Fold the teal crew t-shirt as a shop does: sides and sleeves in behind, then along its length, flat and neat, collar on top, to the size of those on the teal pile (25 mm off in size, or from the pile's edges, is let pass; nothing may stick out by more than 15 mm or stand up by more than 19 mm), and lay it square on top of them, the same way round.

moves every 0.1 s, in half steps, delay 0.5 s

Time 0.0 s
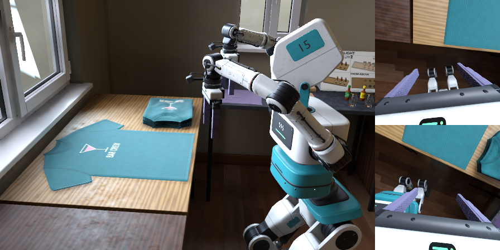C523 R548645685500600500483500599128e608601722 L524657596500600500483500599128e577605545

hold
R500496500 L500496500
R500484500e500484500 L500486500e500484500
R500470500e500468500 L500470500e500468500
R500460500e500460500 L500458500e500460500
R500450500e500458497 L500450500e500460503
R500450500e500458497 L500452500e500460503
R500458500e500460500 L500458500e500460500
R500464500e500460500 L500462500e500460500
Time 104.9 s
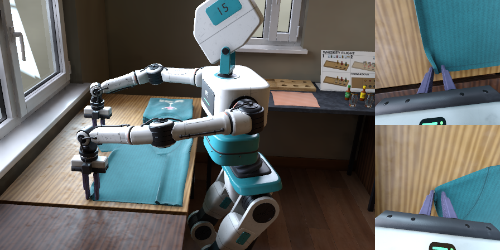C523 R390721703500600500600500491024e462635714 L410721571499600500600501491025e480639547

R504510501500500500494 L507510498501500498494
R507508501500500500494 L507510498501500498494
R507510501 L506510499
R509510502 L508510499
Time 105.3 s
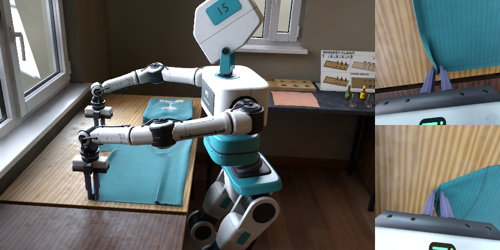C523 R392721703499600499600500491016e463635716 L411721571499600500600501491016e481639545

R509508502 L510510498
hold
R503510503
L503508500
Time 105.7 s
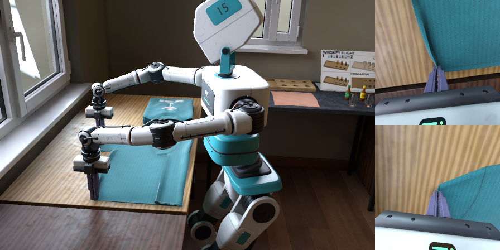C523 R392721703499600500600500491005e464634717 L412721571500600500600500491004e481638544

hold
hold
R503508503
R503506503503500497500 L501506498
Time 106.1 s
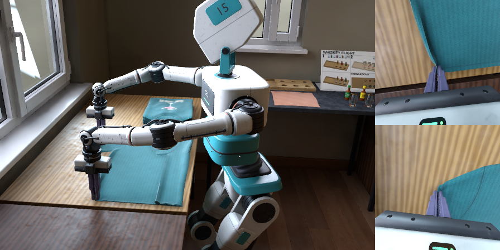C523 R393721703499600500600501491005e465634719 L414721571500600500600500491004e481638542

R503498503 L503502500
R503488500500500500500 L503500500500502500500
R503478500500500503500 L501496498499502502500
R502470501 L501492498500500503500
R506470499 L501488498
R508468499500500503500 L503488500500500503500
R510464500 L504488501500500503500
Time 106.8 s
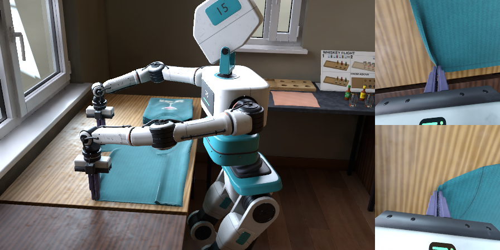C523 R394720703501600500600499491004e464634718 L414721571500600500600500491004e481638542

R511462499500500503500 L506486499500500503500
R517462496500500503500 L504486498500500503500
R523460498500500503500 L506486499500500503500
R524460499500500503500 L508486499502500504500
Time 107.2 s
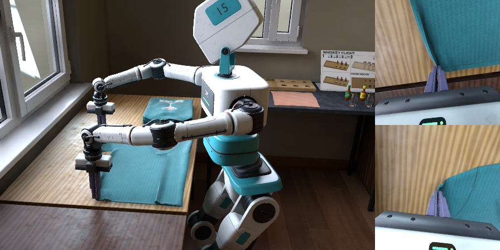C523 R395714703499600501600501491004e466630721 L414719571498600500600502491004e482637540

R528460497500500503500 L510486498502500504500
R532462496500500503500 L511488499500500503500
R534462497500500503500 L511488499500500503500
R537464497500500503500 L511488499500500503500
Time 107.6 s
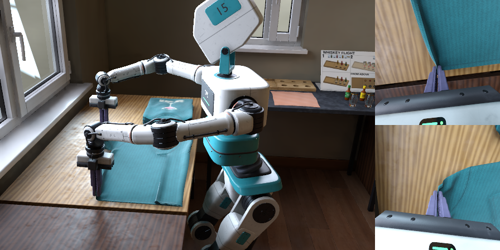C523 R398705702496600501600504491004e470626727 L415716571496600500599504491004e483635536

R541466495500500503500 L514488499500500503500
R544470494500500503500 L514488499499500504500
R545472496500500503500 L514490499499500504500
R545474496499500502500 L514492499500500503500
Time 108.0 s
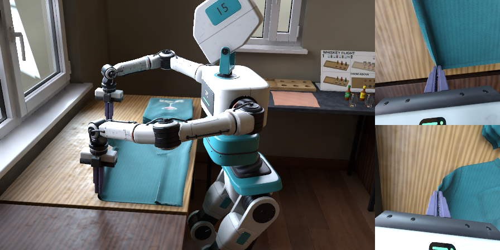C523 R405696702493600501599507491004e475622733 L417713571493600501599507491004e485633532

R547478497499500502500e531496523 L514492499502500501500
R545482496500500503500e532494521 L514492499500500503500
R545484496 L514494499500500503500e510488485
R542486496500500500500 L514496499500500503500
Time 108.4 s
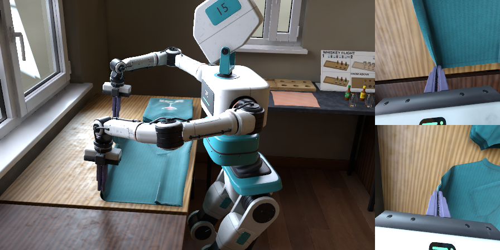C523 R414689701490599502599511491004e483620740 L420710571489599500599511491004e487631527

R539490496499500502500 L513496497500500503500
R537492497500500503500 L511498499
R534492497 L511498499502500501500
R529496496500500500500 L511498499500500503500
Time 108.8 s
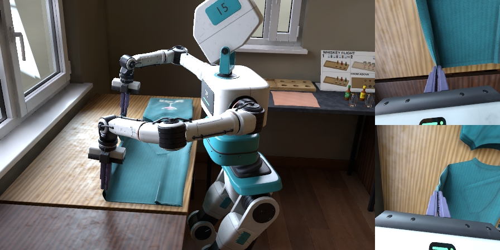C523 R424684700487599502599513491004e490619746 L424708570487599501599513491004e489629523

R525498498 L508498499
R516498500500500500500
hold
hold
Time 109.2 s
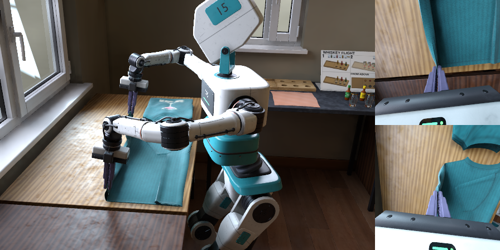C523 R433681699485599502598515491004e496621750 L426707570485599501599515491004e491627520

hold
hold
hold
hold
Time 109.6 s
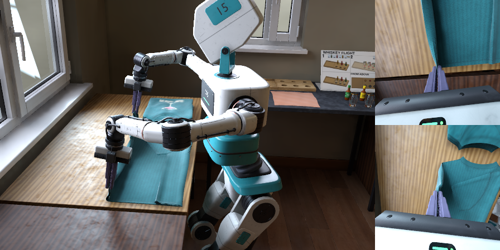C523 R437681699484599502598516491004e500622752 L428707570484599501598516491004e492627519

hold
hold
hold
hold
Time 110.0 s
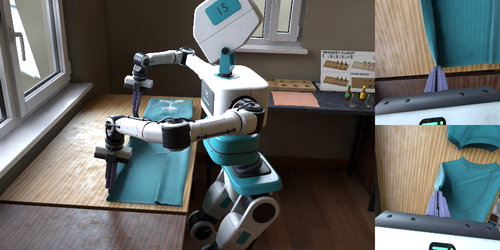C523 R437681699485599502598515491004e499622752 L428707570484599501598516491004e492627519

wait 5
R497500497 L500500497 B499500499
R493500496 L497500495 B498500497
R491500495 L495500493 B497500495
R488500493500498500500 L492500494502498501500 B495500494
R482500490 L490500490 B493500492
R479498488499498502500 L490500487500498500500 B492500489
R476500485499496502500 L489500485500496500500 B491500487
R470500483 L487498481499496502500 B490500486
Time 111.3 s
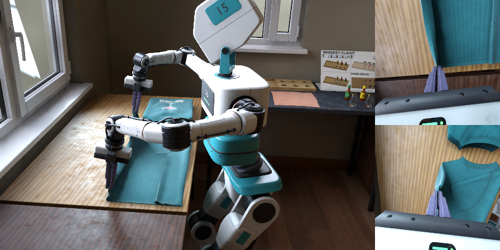C523 R437681699485599502598515491004e499622751 L428707570484599501598516491004e492627519

R467500478502496501500 L486498476499496502500 B489500485
R462500474502494501500 L485500472500494500500 B487500483
R458500473500494500500 L484500469500494500500 B486500482
R456498471499494502500 L484500469500494500500 B486501481
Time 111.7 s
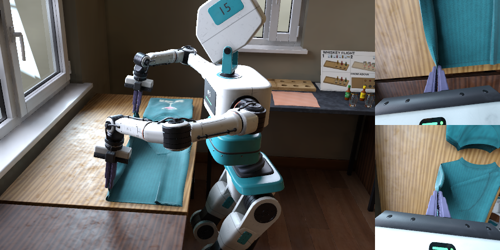C523 R438681701485599502598515490004e502620751 L427707571484599502598516489004e493628521

R454498467499494502500 L484500466500494500500 B486501480
R451500465500494500500e457484464 L484500463500492500500 B485500479
R450500466500492500500 L483500460499492502500 B484500479
R450498466500492503500 L483500460499492502500e504498493 B484500478
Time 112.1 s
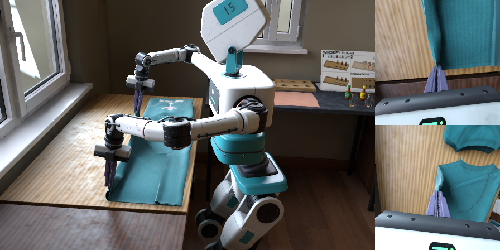C523 R439681702485599503598516489004e506618750 L426707573484599502598516489004e493628524

R448500462500492503500e480496481 L483500460500492500500e505496491 B484500478
R447500461500492500500e453496456 L483500458500492500500e508498491 B484500478
R447500461501492498500e451496449 L484500456500492500500e507500488 B484501479
R447500461502492501500 L484500456500492500500 B484501479
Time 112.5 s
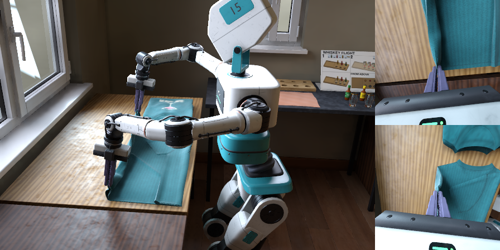C523 R440681704485599502598515487004e510615747 L426707575484599502598516488004e494629527

R449498461500492503500 L485498459500492500500 B485500480
R451500465499492502500 L488500461499492502500 B486500480
R453502466499492502500 L488502461499492502500 B486500481
R454500465502492501500 L488500461500492500500 B487500483
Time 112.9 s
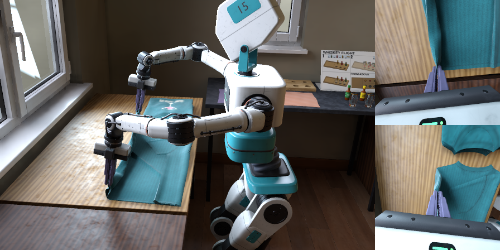C523 R441681705485599502598515487004e515614743 L426707577484599502598516487004e496628531

R457498464502492501500 L489498463500492500500 B488500484
R460500467499494502500 L490500465500494500500 B489500485
R465502471499494502500 L491502467500494500500 B490500487
R469498474502494501500 L494500469500494500500 B492500489
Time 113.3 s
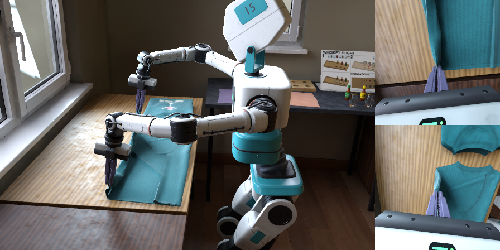C523 R441681706485599502598515487004e519614736 L426707577484599502598516487004e498629534

R472498474502496501500 L495500472500496500500 B493501490
R477500478500496500500 L496500476500496500500e505494491 B494501492
R481502482500496500500 L498500480500496500500 B495500494
R486500486500496503500 L500500484 B497499496
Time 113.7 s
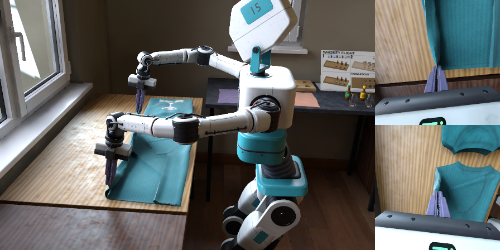C523 R441681705485599502598515487004e522615728 L426707576484599502598516487004e500630535

R490500490 L503502487500498500500
R492500491 L502500488
R495500491500498500500 L500500490500498500500
R498500493 L502500494
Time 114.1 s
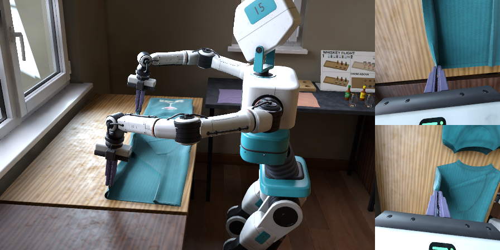C523 R441681703485599502598515488004e523616721 L427707575484599502598516488004e501630535

hold
hold
hold
hold
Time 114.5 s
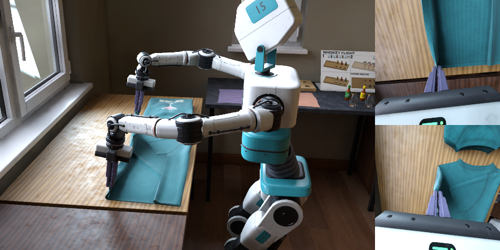C523 R439681702484599502598516489004e523617718 L428707573484599502598516489004e503630534

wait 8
R510498498500498500500 L503500497502498501500
R521496494500498503500 L507498495500496503500
R526496493 L508496494
R531498494500500503500 L509496495500500503500
R534500494 L511498493
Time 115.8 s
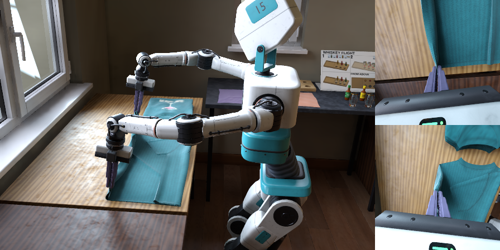C523 R439681701484599502598516490004e523617718 L428707572484599502598516489004e503629533

R536500494499500502500 L512498495500500503500
R539502493 L512500495500500503500
R542506493500500503500 L512500495500500503500
R546508491500498503500 L512500495500500503500
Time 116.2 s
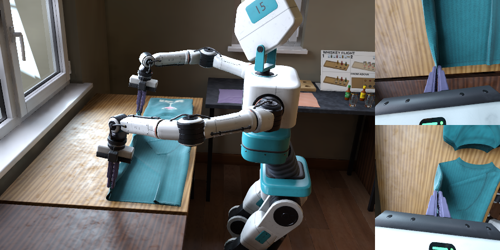C523 R443680700483598502598518491004e526615723 L429707571483599501598517491004e504629531

R548510493500498503500 L515502494500500503500
R546514494499500504500 L517504496502500504500
R549518494 L515506497
R551522495500500503500 L517506498500500503500
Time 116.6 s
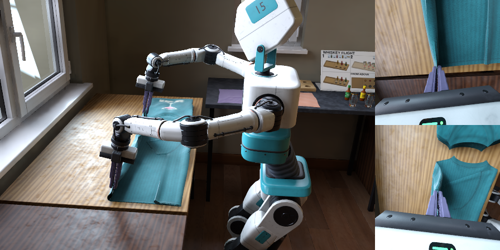C523 R451681699481598502598519491004e531613731 L432706570481598502598519491004e506629527

R549524497500500503500 L517508498500500503500
R548528495500500503500 L515510497502500504500
R546532494e522502518 L514510499501500506500
R542534496499500502500 L513512500
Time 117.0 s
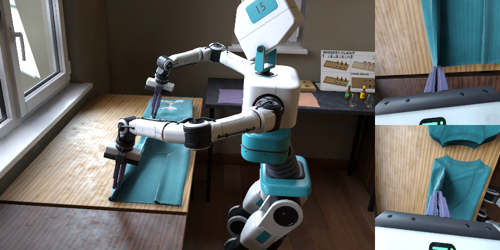C523 R461683697477597502597523492004e538613739 L435707569478597502597522491004e509629523

R538532498500500503500 L511512499500500503500
R535536498500500503500 L511512499500500503500
R531538494500500503500 L511512499500500503500
R527538496500500503500 L508512499500500503500
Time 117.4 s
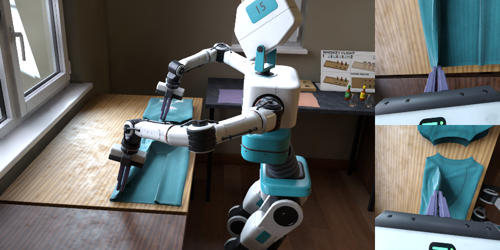C523 R472688696474597502596526492004e544615745 L438709568475597503596525491004e512629519

R523536498500500503500 L507512498501500506500
R518536500500500503500 L506512499
R516536500500500503500 L506512499500500503500
R511534499500500503500 L503510500500500503500
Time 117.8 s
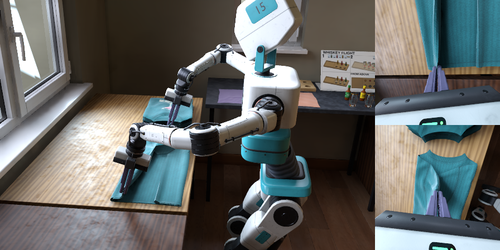C523 R481696695472596502596528491004e549617749 L441711568472596503596528491004e514631517

R508532499500500503500 L503510500500500503500e503496497
R508530499500500503500 L503510500500500503500
R506526499 L500508500500500503500
R503524500500500503500 L501510498
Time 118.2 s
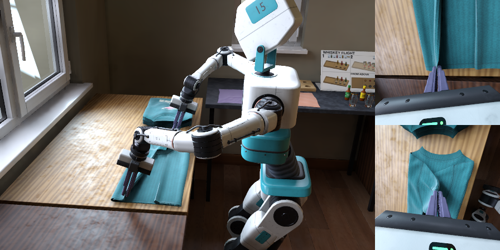C523 R486704695469595503595531492004e550621751 L443714568469595503595531492004e516632515

R500520500 L500508500
R500512500 L500504500
R500504500 L500500500500500503500
hold
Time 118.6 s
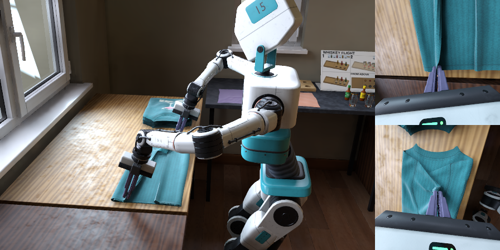C523 R489712694467594503594533491004e550624752 L444716568467594503594533492004e516632514

L500500500500500500500
hold
R500500500500500500511 L500500500500500500511
hold
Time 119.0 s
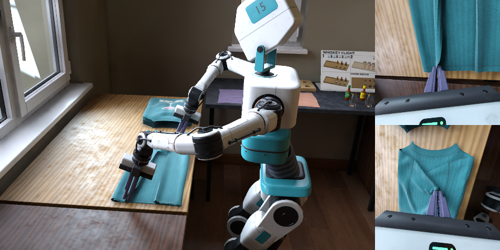C523 R489716694466594503594534492004e550627752 L444718568467594503594533492004e516632514

R502498501500500500521 L502498501500500500522
R503496500 L504496501
R506496499500500500532 L506494499500500500515
R510494498 L510494498
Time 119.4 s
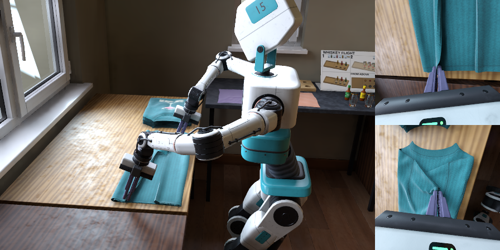C523 R489716694466594503594534492004e550627752 L444718568466594503594534492004e517632514

R514492499500500500505 L513494497500500500505
R517492498 L517492498
R520490498e509492505 L521488499500500500503
R525486498e514488509 L525486498
